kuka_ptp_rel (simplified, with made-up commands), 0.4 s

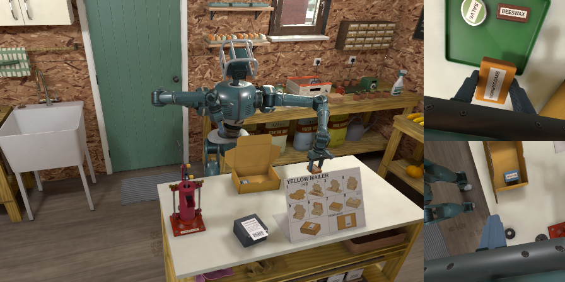R joints 121 56 -94 125 -62 81 -24, 346 -148 321, 7 27 -96, 99 5 9, 0. L joints 103 62 -118 90 96 -73 -145, 478 389 106, 0 1 -100, 15 -99 -1, 53. Torso joints 461. Base. Camera 1770 -471 1090, -85 16 -50, 17 98 3

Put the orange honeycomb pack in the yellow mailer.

L: PTP_REL {A1 1.91, A2 -8.75, A3 0.24, A4 12.07, A5 -1.19, A6 0.40, A7 17.82}
L: GRIP(47.9)
